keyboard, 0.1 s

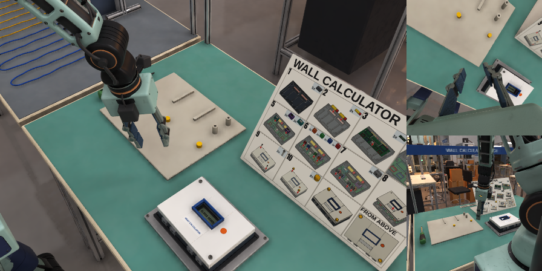R -122 653 606, 16 98 13, 99 -15 -5, 51. Base. Camera 790, 0 73 68, 100 0 0

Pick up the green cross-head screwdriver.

> a5 w9 q4 l1
